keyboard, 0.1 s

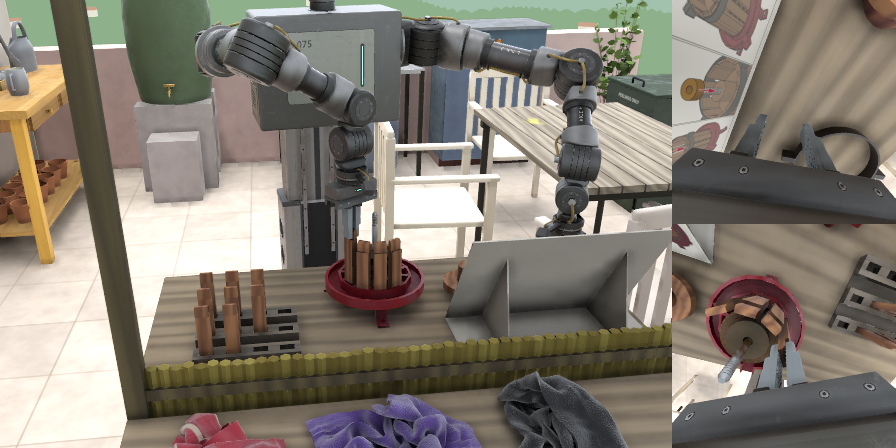R 25 603 1315, 0 100 0, -80 0 -60, 8. L 525 752 1367, 0 100 0, -34 0 94, 48. Base. Camera 802, -1 41 91, 100 2 0

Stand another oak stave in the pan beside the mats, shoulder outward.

R> f6 x8
